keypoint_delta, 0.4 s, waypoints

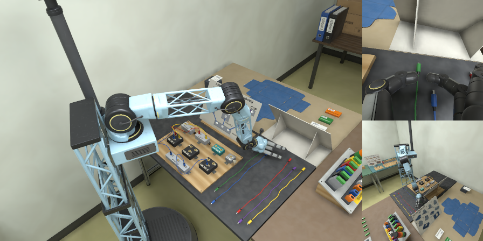R 431 1364 1233, 64 65 41, 64 -15 -76, 17, tips 0 -22 158, 30 123 159, 0 19 160, -30 123 159. Camera 1393, -7 66 75, 99 11 0

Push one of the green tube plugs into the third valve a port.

R498509507498499505504498498t500500500i500503498m500500499r500502498
